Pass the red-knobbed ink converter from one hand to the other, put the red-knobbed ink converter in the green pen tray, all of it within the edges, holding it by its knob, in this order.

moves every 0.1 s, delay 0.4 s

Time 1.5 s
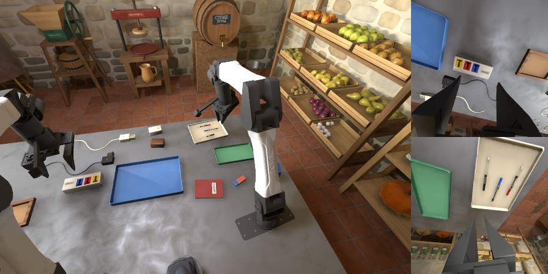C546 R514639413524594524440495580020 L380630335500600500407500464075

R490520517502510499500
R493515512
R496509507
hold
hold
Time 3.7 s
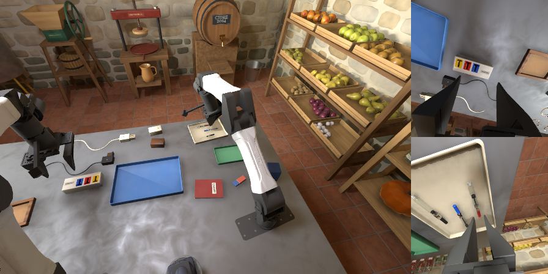C546 R504656427532592523468487594020 L380630335500600500407500464075

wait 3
R501501501
R502502501501501500494
hold
hold
R500501501500500500500
R500501501500500500492
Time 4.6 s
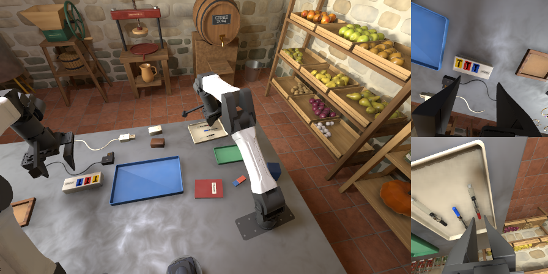C546 R504657427532592523468487594017 L380630335500600500407500464075

hold
hold
hold
R500501501500500500497
hold
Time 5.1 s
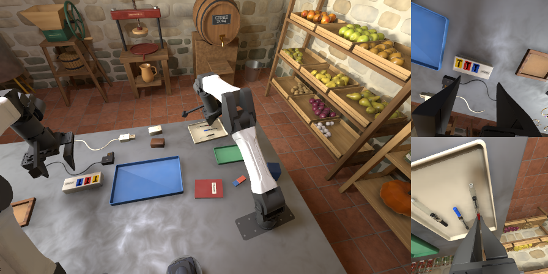C546 R504657427532592523469487594005 L380630335500600500407500464075

hold
R499491497500500500505 L505497504502500500500
R498480494500498501500 L512493508504499499500
R496465492501487504500 L522487514508498498500
R493456490503472508500 L530483519512498496500
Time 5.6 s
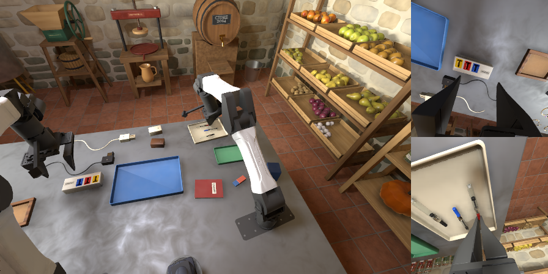C546 R504657427532592523469487594005 L380630335500600500407500464075

R489453487507458510500 L537481521516498494500
R487456485511450511500 L541479522519498493500
R486461484516447508500 L543478523521498491500
R486466483521447505500 L542478525522499489500
R487469482526448502500 L541479525522501487500
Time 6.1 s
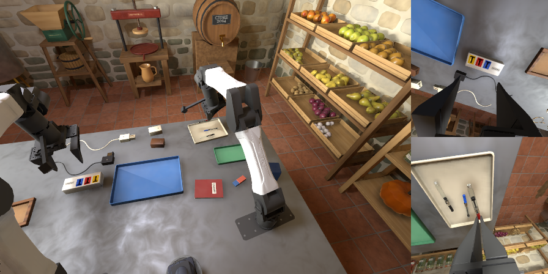C546 R502642422516593533443481580005 L391624342505599515408510463075

R488472481529449499500 L541479525523503486500
R490474482533453496500 L542479523523504484500
R491475482536455495500 L543478521522506482500
R491475483539458493500 L543478519521508481500
R490475483542460491500 L543478519521510481500
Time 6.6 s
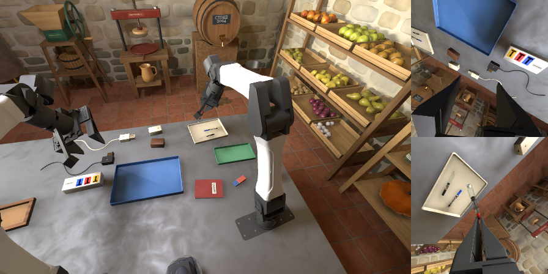C546 R496626414469577556407462501005 L410614354522585547412538471075

R491475483545464490500 L542476521520512481500
R491475483547466490500 L541474523518514481500
R491474484549470490500 L541473523516516482500
R491474483550473490500 L541475522515517483500
R491474481552476490500 L542476521514518484500
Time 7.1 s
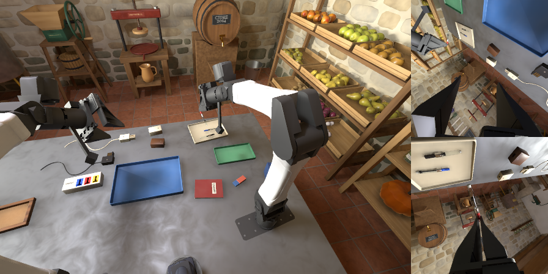C546 R491613405433540562434505425005 L432603365554550568429570505075

R491473480553478490500 L542477520513519486500
R490474480554481491500 L541477519511519488500
R489474479555483491500 L540477519509518489500
R490474479556485492500 L538479519508516491500
R491472478557487493500 L537483517507514493500
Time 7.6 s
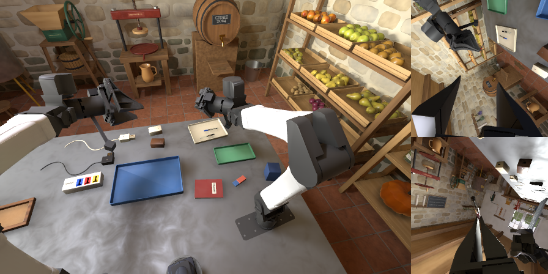C546 R488602398414509551468568434005 L449592374579521558452580536075

R491472477556489495500 L534487514505512495500
R492473477554491497500 L531491512504509496500
R493475478547494498500 L528495510503506498500
R493478479539496498500 L524499509
R495482484529497499500 L518501507
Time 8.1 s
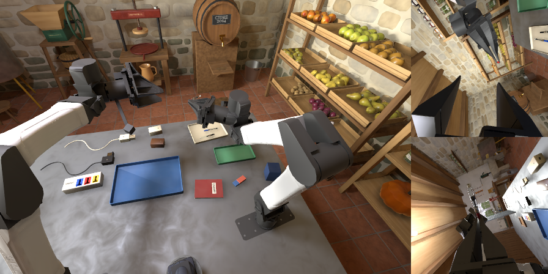C546 R483589388404483523487598518005 L468582383593502537476579556075

R496488490519498500500 L512501505
R498493494510498500500
hold
hold
R499499500501500500500
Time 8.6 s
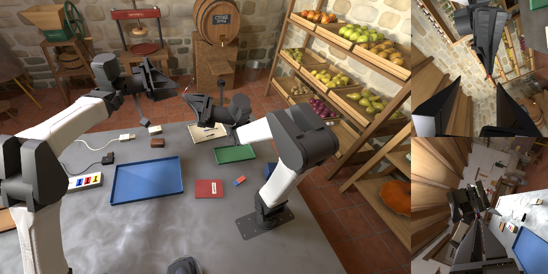C546 R481581380403477508487578562005 L476582386594500534479578559075

hold
hold
hold
L501504505499500501471
R500500500 L503506508498500501460
L504506509498500501460
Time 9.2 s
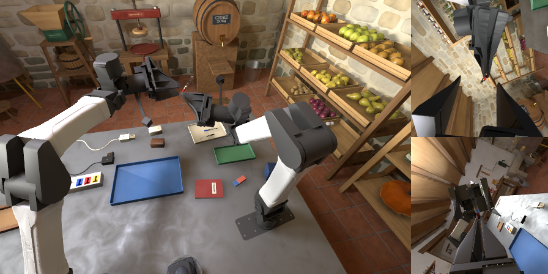C546 R480580380403477506486575564005 L477582386594500534479578559075

L504504508499500501460
L505502506
L506501504
L505501502500500500465
hold
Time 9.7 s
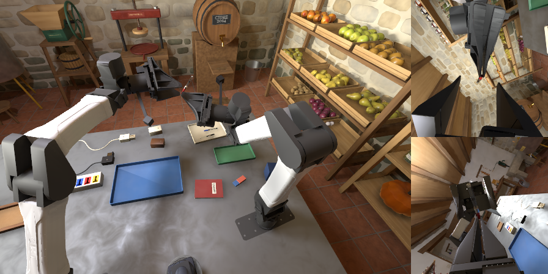C546 R480580380403477506486575564005 L478583389594502533478579557075

hold
hold
hold
hold
hold
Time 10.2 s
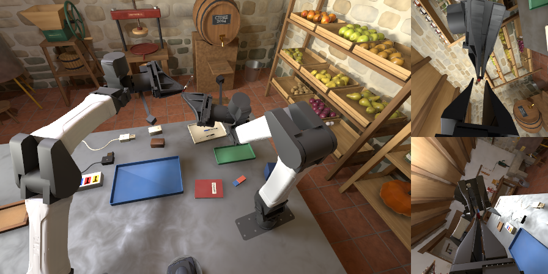C546 R480580380403477506486575564005 L480584390594502533478579557024

L501500501500499500496
L501500500500499500482
hold
L500501500499500500497
hold
hold
L500500500500500500506
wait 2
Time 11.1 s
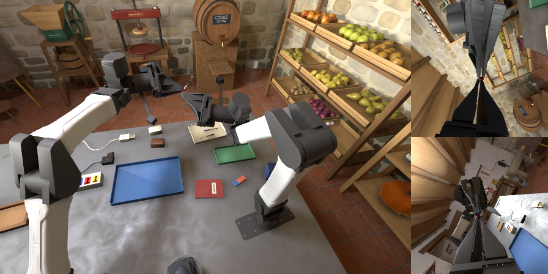C546 R480580380403477506486576564005 L480584390594502534478579557004

hold
hold
R500499499501500500519
hold
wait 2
R505500499501502500511
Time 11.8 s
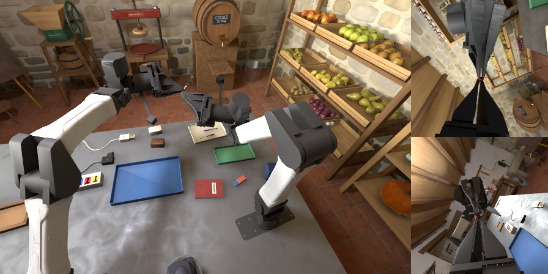C546 R480580380403477506486576564011 L480583390594502534478579557005

R513501499501504500500
R523502503500507500505
R533500511500511500500
R538495520500514500500 L504505499500500501500
R538488530500514500500 L509514497501499503500
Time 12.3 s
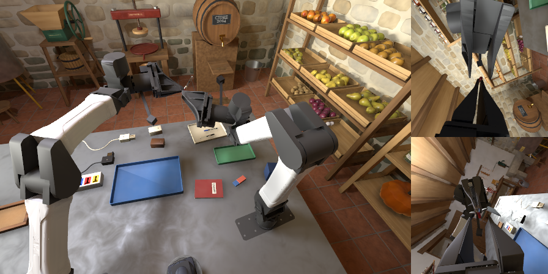C546 R483580380403477509489575565040 L480583390594502534478579557005

R537482537500514500500 L515528494502497507500
R535478539501514501500 L521541492503494511500
R534478538500513500500 L526550489505493517500
R532479535500512500500 L529555488507494524500
R529480531500511500500 L529557486509496530500
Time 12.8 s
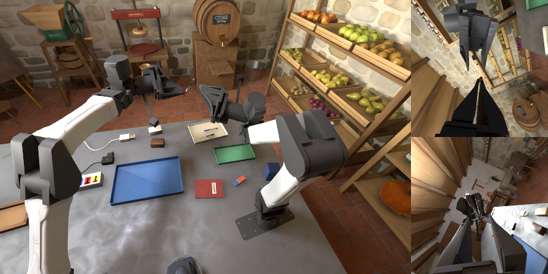C546 R498577390406478527501575566040 L483588389594505535474577558005

R523484527500509500500 L527557487510499534500
R517488522499507500500 L526556486511502537500
R512492517499505500500 L524556486511505538500
R507495510 L522552486510507535500
R503498505500502500500 L522547487508508531500
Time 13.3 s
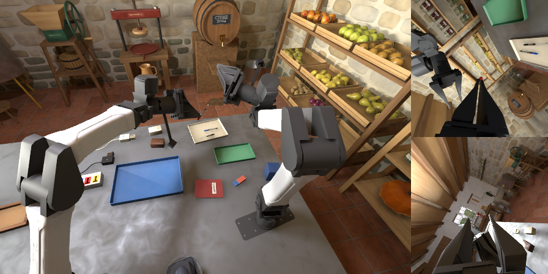C546 R512567405413477543513575565040 L496613384582535544443554563005

L521541488506508525500
L520536489505508521500
R501500501 L519533489504506516500
L518530490503504510500
L515526492
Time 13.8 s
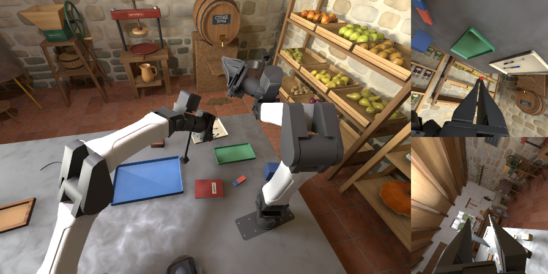C546 R515565410415478547516575564040 L506636378560567545434510574005

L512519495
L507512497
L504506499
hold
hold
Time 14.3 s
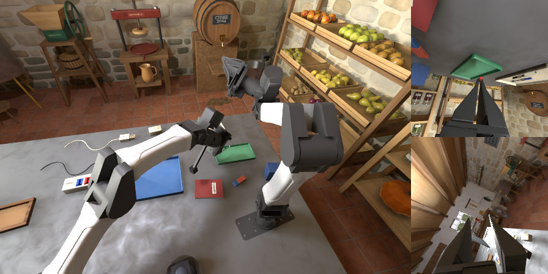C546 R515565410415478547516575564040 L514649373552573544438497578005

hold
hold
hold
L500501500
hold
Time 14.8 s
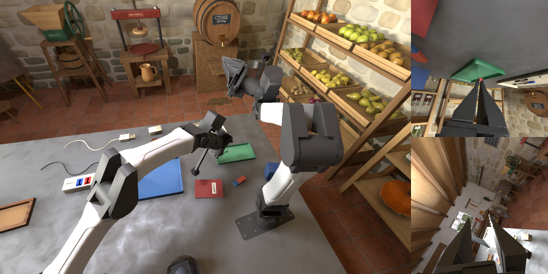C546 R515565410415478547516575564040 L515650373552573544438497578005

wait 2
L505504504500501500500
L509508508499502500500
L511510508499503500500
L509511504
L504511503
L502510502
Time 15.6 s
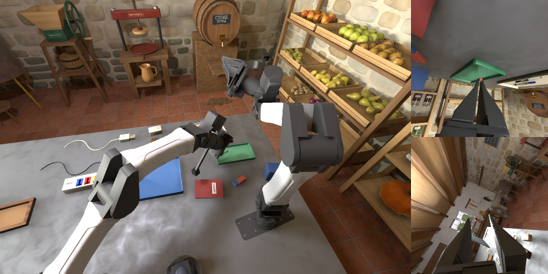C546 R515565410415478547516575564040 L517652375553573543439497579005

L501510501
L500512499499501500500
hold
hold
hold
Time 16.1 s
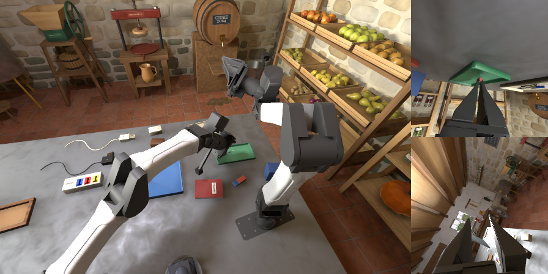C546 R515565410415478547516575564040 L519655377554572543440497580005

L496508495498500502510
hold
hold
hold
L497501497498500502505
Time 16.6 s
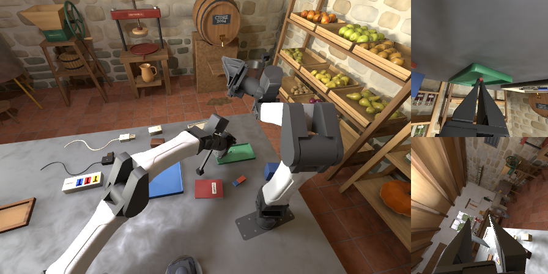C546 R515565410415478547516575564040 L519657377554572543440497580015

L494494495
L491486493499500501505
L488479491
L484473490500501500506
L480469486
